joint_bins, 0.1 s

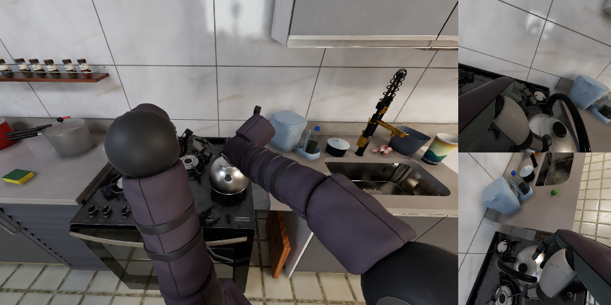R joints -62 48 9 78 -43 43 155, 450 456 269, 7 86 -51, 66 -42 -62, 31, tips 15 9 140, 15 74 140, 7 35 80, -9 32 70, -23 32 63. L joints 108 -8 41 109 78 43 -41, 417 587 201, 72 -36 -59, -45 -89 0, 44, tips 15 -1 140, 15 -84 140, 7 -35 80, -9 -32 70, -22 -32 63. Torso joints 540. Camera 31 67 678, 55 58 -61, 73 -69 0

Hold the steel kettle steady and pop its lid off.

128 128 128 128 128 128 128 69 128 128 128 128 128 128 128 128 128 128 128 128 128 128 128 128 128 128 128 128 128 128 98 128 128 128 128 128 128 128 128 128 128 128 128 128 128 128 128
